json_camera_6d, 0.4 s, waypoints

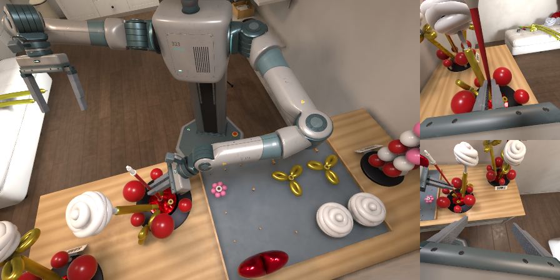R -502 -112 674, 6 87 48, -100 5 4, 128. L -213 183 718, -76 50 42, -26 -82 51, 9. Base. Camera 882, -6 -52 -85
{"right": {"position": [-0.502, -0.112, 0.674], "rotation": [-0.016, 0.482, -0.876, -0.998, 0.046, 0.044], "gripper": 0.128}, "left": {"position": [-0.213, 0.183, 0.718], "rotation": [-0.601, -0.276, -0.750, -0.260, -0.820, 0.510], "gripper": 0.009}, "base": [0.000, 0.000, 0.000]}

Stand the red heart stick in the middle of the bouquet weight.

{"right": {"position": [-0.502, -0.112, 0.674], "rotation": [-0.017, 0.486, -0.874, -0.998, 0.047, 0.045], "gripper": 0.128}, "left": {"position": [-0.212, 0.184, 0.720], "rotation": [-0.608, -0.277, -0.744, -0.260, -0.816, 0.517], "gripper": 0.030}, "base": [0.000, 0.000, -0.001]}
